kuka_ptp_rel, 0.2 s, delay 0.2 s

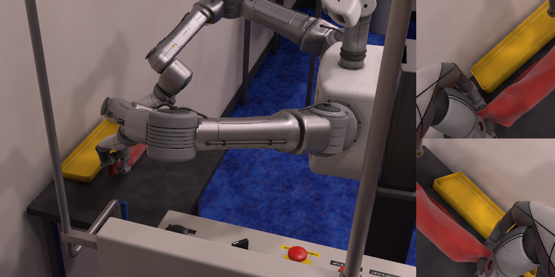R joints 101 40 -99 94 -114 56 -100, 651 -15 81, 0 0 -100, 99 14 0, 0, tips 18 40 122, 20 55 122, 7 49 68, -11 46 60. L joints 93 63 -97 99 -110 45 -124, 658 184 80, -1 0 -100, -98 21 1, 0, tips 18 -40 122, 20 -55 122, 7 -49 68, -11 -46 60. Torso joints 630. Base. Camera 49 1444 1067, 22 -81 -54, -96 -26 1

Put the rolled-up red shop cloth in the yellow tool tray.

R: PTP_REL {A1 -1.22, A2 1.50, A3 -1.14, A4 -4.71, A5 2.38, A6 -3.51, A7 -5.66}
L: PTP_REL {A1 -0.39, A2 -5.53, A3 0.66, A4 -7.53, A5 2.54, A6 -0.60, A7 -3.53}
SET_torso({t1 -1.2})
